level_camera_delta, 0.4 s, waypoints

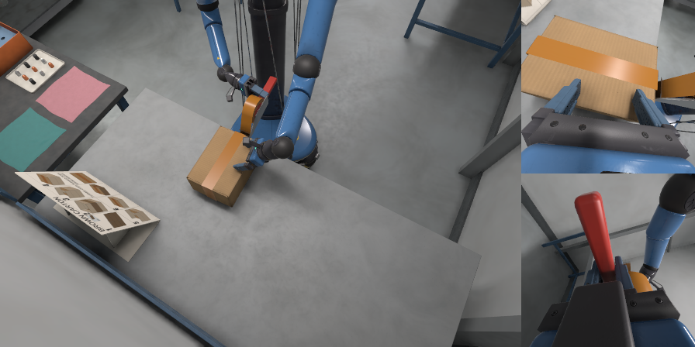R -35 1119 891, 79 1 -62, -4 -100 -8, 26. L -123 1106 603, -68 69 25, 35 0 94, 94. Base. Camera 1239, -4 90 43, 100 5 0

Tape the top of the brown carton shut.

R494465489516500490474 L500508501500500499500 B500500500
